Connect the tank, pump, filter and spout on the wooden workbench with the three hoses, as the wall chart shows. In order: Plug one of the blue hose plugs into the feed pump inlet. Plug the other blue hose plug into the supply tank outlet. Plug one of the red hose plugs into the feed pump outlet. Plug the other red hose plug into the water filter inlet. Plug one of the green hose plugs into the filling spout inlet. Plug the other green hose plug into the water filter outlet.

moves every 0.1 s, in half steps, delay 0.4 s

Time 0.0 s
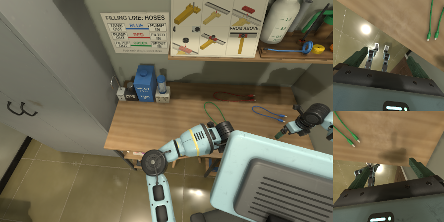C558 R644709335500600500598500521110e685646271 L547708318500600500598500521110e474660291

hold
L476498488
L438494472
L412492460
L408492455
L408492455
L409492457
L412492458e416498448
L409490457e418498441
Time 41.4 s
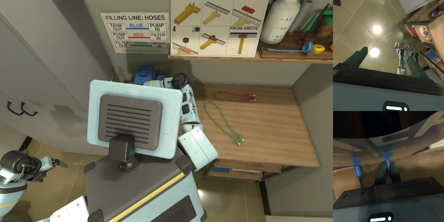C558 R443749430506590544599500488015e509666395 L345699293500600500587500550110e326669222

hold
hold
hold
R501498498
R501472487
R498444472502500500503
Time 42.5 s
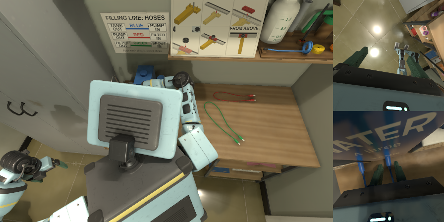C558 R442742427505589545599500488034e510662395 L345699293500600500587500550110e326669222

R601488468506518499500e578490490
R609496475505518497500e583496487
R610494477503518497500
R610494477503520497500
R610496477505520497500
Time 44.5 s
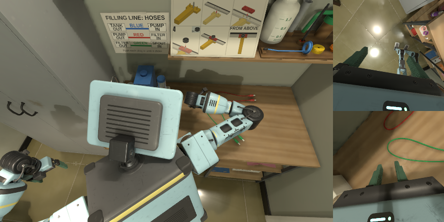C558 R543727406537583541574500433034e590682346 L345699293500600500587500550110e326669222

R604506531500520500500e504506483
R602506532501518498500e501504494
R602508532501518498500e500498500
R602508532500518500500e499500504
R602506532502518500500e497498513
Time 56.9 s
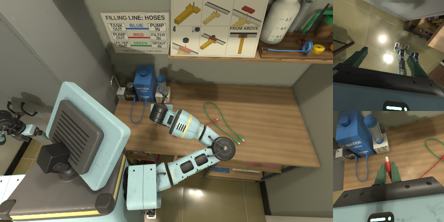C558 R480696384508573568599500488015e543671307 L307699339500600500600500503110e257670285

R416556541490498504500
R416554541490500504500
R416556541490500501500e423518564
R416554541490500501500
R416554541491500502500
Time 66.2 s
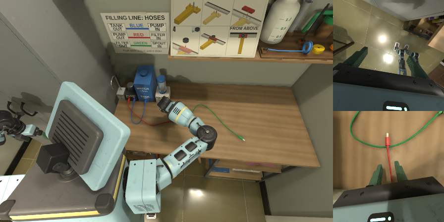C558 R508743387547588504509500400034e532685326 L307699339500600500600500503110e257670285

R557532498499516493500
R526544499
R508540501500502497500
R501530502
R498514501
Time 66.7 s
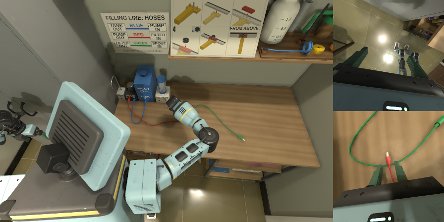C558 R526746387553585495492500400034e534686323 L307699339500600500600500503110e257670285

hold
hold
R500500500500500500466
hold
hold
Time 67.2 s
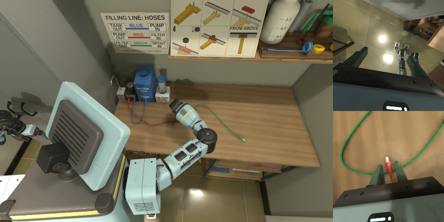C558 R530755387555583493488500401034e533689323 L307699339500600500600500503110e257670285

hold
hold
hold
hold
hold
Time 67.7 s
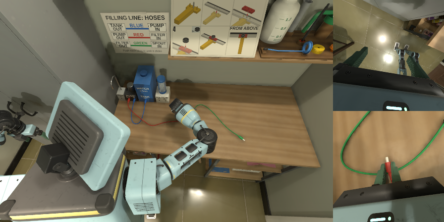C558 R530755387555583493488500401014e533689323 L307699339500600500600500503110e257670285

R497470500501498502500
R491444502501492502500
R474442507501474502500e510472494
R454462511498456501500
R442476516500446503500
R438484517498444504500
R437486516498442504500
R437488516498442504500
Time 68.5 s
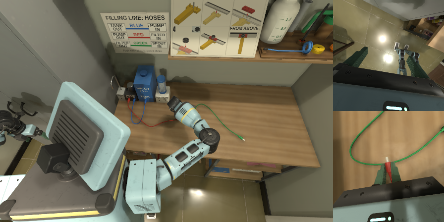C558 R524744388554584504508500400014e535684322 L307699339500600500600500503110e257670285

R435488514498442504500
R434488515498444504500
R434488513498444504500
R434490513497442503500
R431490515497442503500
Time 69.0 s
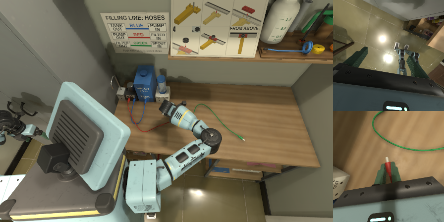C558 R508741392543586527554499416014e536683320 L307699339500600500600500503110e257670285

R428492518497442503500e490490516
R423500525497444503500
R420508536497448503500
R430524548498466501500
R444536557500484500500
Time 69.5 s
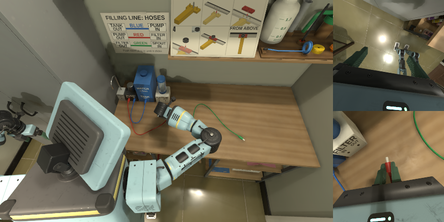C558 R489738396521588543590500456014e535682321 L307699339500600500600500503110e257670285

R455540558
R465534554
R477528547500500500500
R485520537
R493512522
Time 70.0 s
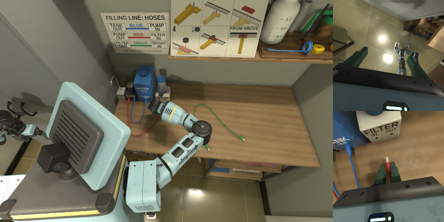C558 R470743408505589545599500488014e527684332 L307699339500600500600500503110e257670286

hold
hold
hold
hold
R508500509503502500500
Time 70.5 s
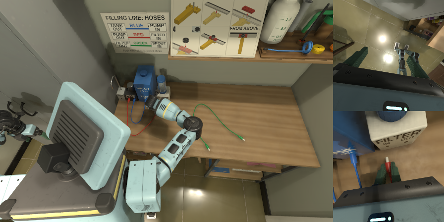C558 R465749418505589545599500488014e518688340 L307699339500600500600500503110e257670286

R516500518
R513500521503502500500
R506500519
R502500517
R503500519
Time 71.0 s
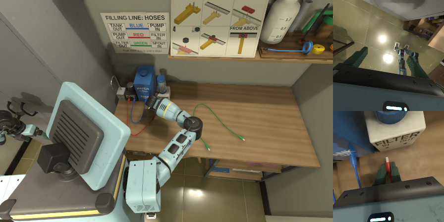C558 R467749420506588546599500488014e518688340 L307699339500600500600500503110e257670286

R503500521
R503500524
R503498519
hold
hold
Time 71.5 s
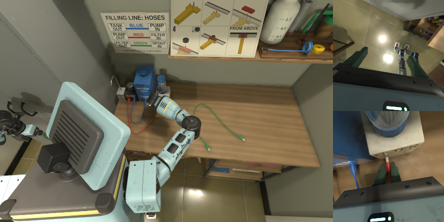C558 R468749424506588547599500487014e516688341 L307699339500600500600500503110e257670286

R502496511
R503498519504500499500
R503498524
R504498526507500499500
R504498523
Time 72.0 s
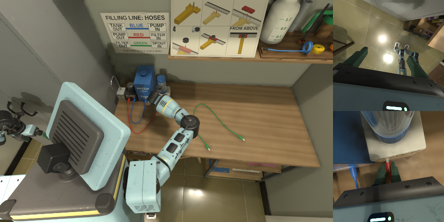C558 R468750426506589546599500487014e514688343 L307699338500600500600500503110e257670286

hold
hold
hold
R501496507501500502500
R499496496498500501500
R499496493
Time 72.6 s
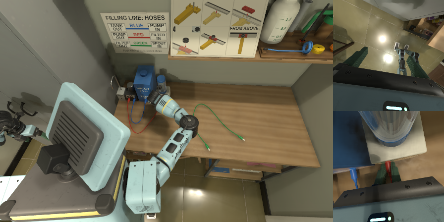C558 R469750428506588546599500487014e513689343 L307699338500600501600500503110e257670286

R498496494
hold
hold
R498496494500500500516
hold
hold
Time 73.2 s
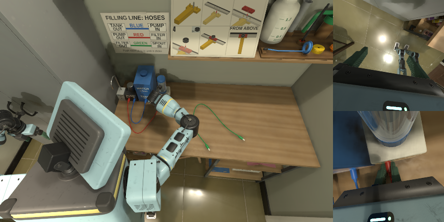C558 R469750428506589546599500487014e514688343 L307699339500600500600500504110e257670286

hold
R502496499
R499472487
R496444471500500500504
R495432449
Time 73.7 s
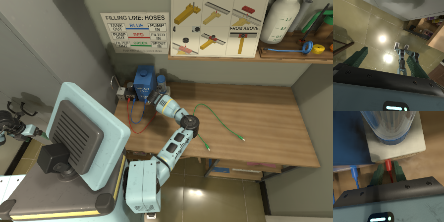C558 R468749427506589546599500487030e514688343 L307699338500600500600500503110e257670286

R499434429500502500500
R525444422499514498500e545468461
R555458426497528500500
R581474437498540501500
R597488450498548501500
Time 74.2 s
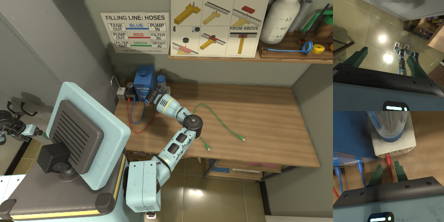C558 R468739421506589546599500487034e519684340 L307699339500600500600500503110e257670286

R606492458499552498500
R608494459499552498500
R605494459500550500500
R604494457500550500500
R605496456499550498500
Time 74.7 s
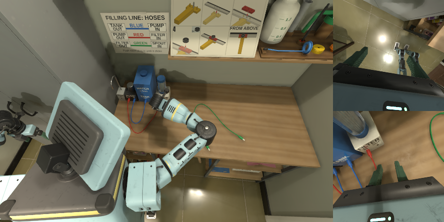C558 R487728402520589542590500455034e533678325 L307699339500600500600500503110e257670285

R605496456499550498500
R601496457500550500500
R601498457500552500500
R602502456499552498500
R602506456499550498500
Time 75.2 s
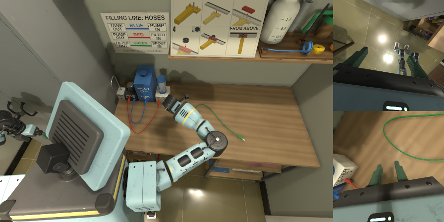C558 R513727391536589529562500422034e540677313 L307699339500600500600500503110e257670285

R599508456500548500500
R599510456500550500500
R599512456500550500500
R598514457500550500500
R595514457500550500500
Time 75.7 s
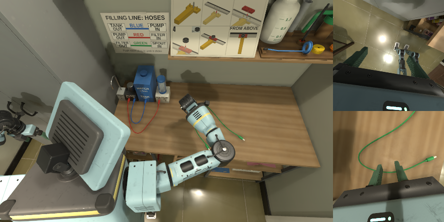C558 R542727379546588508518500402034e544677302 L307699339500600500600500503110e257670285

R595514457499550498500
R598514457499550498500
R596516458500548500500e496498514
R591522461502546499500
R582530466502542499500
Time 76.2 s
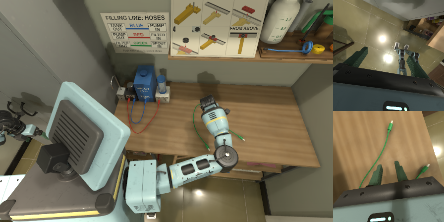C558 R571731365543589484466499406034e546677297 L307699339500600500600500503110e257670285

R553546478500528500500
R526552490499514498500
R509534498
hold
hold
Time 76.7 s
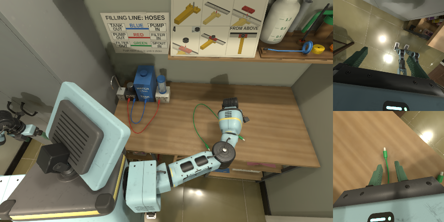C558 R595737355533589467430499429034e544679305 L307699339500600500600500503110e257670285

hold
hold
R513508494
R525516486499498498500
R525526483
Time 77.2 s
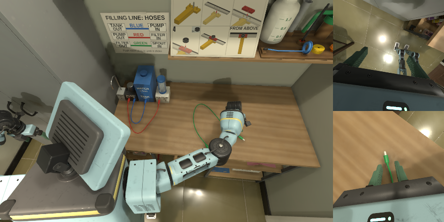C558 R597743354532588465427500431034e543680306 L307699339500600500600500503110e257670285

R521532487499498498500
R512534492
R504536499
R500530500
R498522501
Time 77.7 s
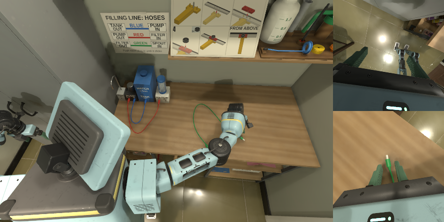C558 R601747351533588465428500431034e542682307 L307699339500600500600500503110e257670285

R500512500
hold
hold
hold
R500506500500500500466
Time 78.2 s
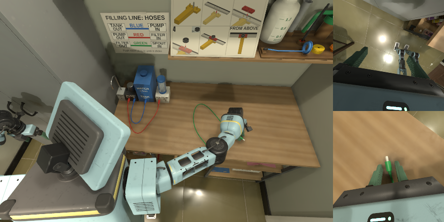C558 R603755351534587465428500430034e541685310 L307699339500600500600500503110e257670285

hold
hold
hold
hold
hold
hold
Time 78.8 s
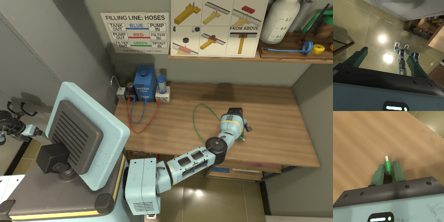C558 R603755351534587465428500430015e541685310 L307699338500600500600500503110e257670285

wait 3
R501466502500498500500
R497428503500494500500
R483410504499482498500
R467412511496470495500
R456412517496460493500
R444404525495450491500
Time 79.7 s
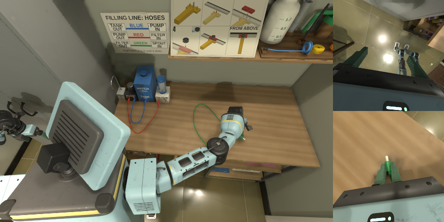C558 R603747351535587466430500429014e543682306 L307699339500600500600500503110e257670285

R437396528495442491500
R433390529495438491500
R431388531496438490500
R431388534498438489500
R428392533499438490500
